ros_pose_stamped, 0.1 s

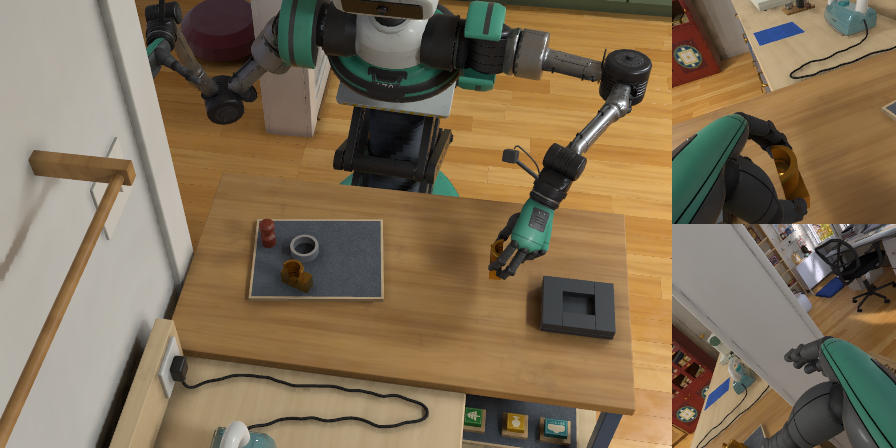R 445 -388 266, 60 76 -25, 79 -61 3, 96, tips 15 -12 123, 21 106 124, 4 106 125, -13 107 122, -28 104 102. L 579 306 82, 2 -43 -90, -100 -5 0, 51, tips 15 -14 124, 24 -77 125, 5 -82 126, -10 -42 56, -22 -42 51. Base. Camera 1692 277 1434, -63 -17 -76, -23 97 -3
right_pose: {position: {x: 0.4450, y: -0.3881, z: 0.2659}, orientation: {x: -0.706, y: -0.356, z: -0.555, w: 0.259}}
right_gripper: {position: 0.0960}
right_thumb: {thumb_x: 0.0149, thumb_y: -0.0120, thumb_z: 0.1231}
right_index: {index_x: 0.0211, index_y: 0.1056, index_z: 0.1242}
right_middle: {middle_x: 0.0039, middle_y: 0.1063, middle_z: 0.1253}
right_ring: {ring_x: -0.0125, ring_y: 0.1067, ring_z: 0.1216}
right_little: {little_x: -0.0281, little_y: 0.1044, little_z: 0.1022}
left_pose: {position: {x: 0.5792, y: 0.3058, z: 0.0817}, orientation: {x: 0.708, y: -0.670, z: 0.161, w: 0.154}}
left_gripper: {position: 0.0508}
left_thumb: {thumb_x: 0.0147, thumb_y: -0.0139, thumb_z: 0.1245}
left_index: {index_x: 0.0235, index_y: -0.0770, index_z: 0.1253}
left_middle: {middle_x: 0.0050, middle_y: -0.0823, middle_z: 0.1257}
left_ring: {ring_x: -0.0103, ring_y: -0.0422, ring_z: 0.0561}
left_little: {little_x: -0.0220, little_y: -0.0421, little_z: 0.0508}
base: {forward: 0.0000, left: 0.0000, turn_left: 0.000}

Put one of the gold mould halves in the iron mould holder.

right_pose: {position: {x: 0.4445, y: -0.3884, z: 0.2659}, orientation: {x: -0.706, y: -0.356, z: -0.555, w: 0.259}}
left_pose: {position: {x: 0.5835, y: 0.3231, z: 0.0893}, orientation: {x: 0.764, y: -0.605, z: 0.172, w: 0.143}}
left_gripper: {position: 0.0359}
left_thumb: {thumb_x: 0.0179, thumb_y: -0.0482, thumb_z: 0.1155}
left_index: {index_x: 0.0222, index_y: -0.0629, index_z: 0.1222}
left_middle: {middle_x: 0.0053, middle_y: -0.0611, middle_z: 0.1196}
left_ring: {ring_x: -0.0102, ring_y: -0.0421, ring_z: 0.0562}
left_little: {little_x: -0.0215, little_y: -0.0417, little_z: 0.0510}
base: {forward: 0.0000, left: -0.0001, turn_left: 0.000}
